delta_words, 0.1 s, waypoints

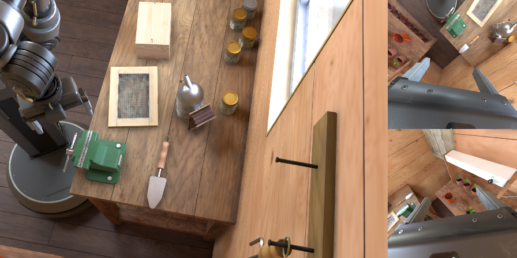R -929 876 172, 62 50 -60, -71 3 -70, 110. L -252 784 345, 2 100 -1, 92 -1 40, 104. Camera 2272, 5 92 38, 100 -5 0

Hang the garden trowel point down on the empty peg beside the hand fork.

R right 1 up 1 away 1 tipaway 0 L right 13 down 30 away 8 tipnear 3 cw 2 tipright 2 close 6
